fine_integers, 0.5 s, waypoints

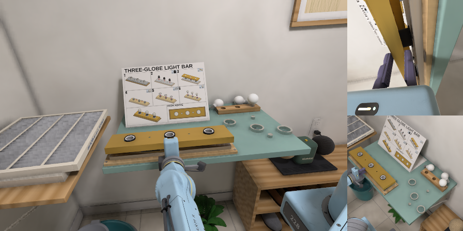R 470 -302 49, 0 -99 -10, 0 10 -99, 24. Camera 477 218 432, -4 -90 -43, -100 7 -6
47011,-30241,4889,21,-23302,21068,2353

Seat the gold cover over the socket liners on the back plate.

46972,-30380,4377,20,-22853,21549,7
